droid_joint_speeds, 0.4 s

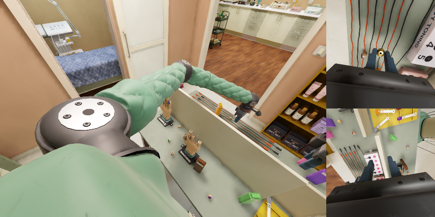R joints 91 43 -94 125 -92 86 -8, 614 -93 1223, 0 0 -100, -100 0 0, 38. L joints 74 31 -101 69 83 -66 -49, 918 217 910, 0 0 -100, -100 0 0, 21. Torso joints 916. Base. Head 53 46. Camera 117 64 1675, 41 55 -72, 80 -60 -1

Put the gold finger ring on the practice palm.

[0.00, 0.00, 0.00, 0.00, 0.00, 0.00, 0.00, 0.66, 0.25, 0.21, 0.03, 0.44, 0.05, -0.22, 0.19, 1.00, 0.000, 0.000, 0.000, 0.000, 0.00, 0.00]
